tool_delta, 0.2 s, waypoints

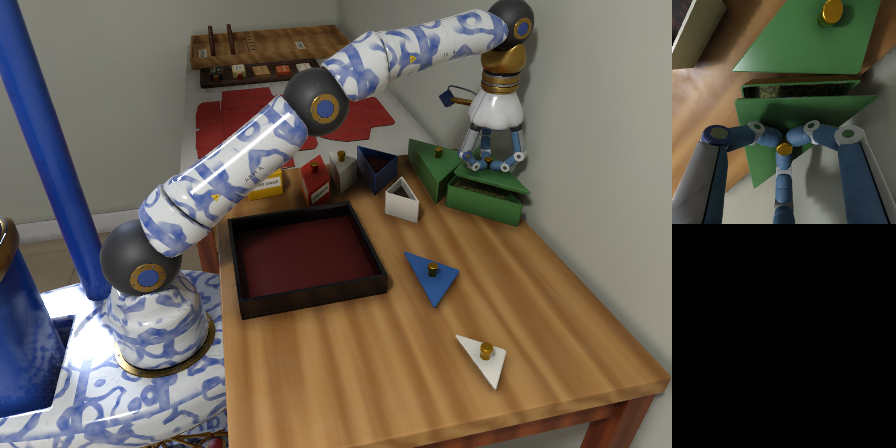R 263 451 832, 1 100 0, 90 -1 43, 8, tips 0 -11 131, 10 6 131, -10 6 131. Base. Camera 1384, -1 56 83, 100 2 0

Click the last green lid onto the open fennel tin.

R504497503501499499496t500515487i478488478m522488478 B500500500
